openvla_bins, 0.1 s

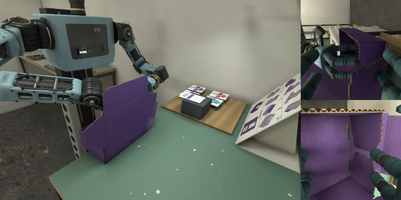R -93 82 623, 36 48 80, 50 -82 26, 81, tips 19 -65 132, 19 33 131, -19 35 131, -19 -64 132. L -69 -16 708, -60 59 -54, 16 75 65, 84, tips 19 50 131, 19 -50 131, -19 -50 131, -19 47 131. Base. Camera 416, 3 -89 -45

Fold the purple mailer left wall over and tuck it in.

128 128 128 128 128 128 186 128 128 128 128 128 128 128 128 128 128 128 128 128 128 128 129 128 127 191 128 128 128 128 128 128 128 128 128 128 130 128 128 128 128
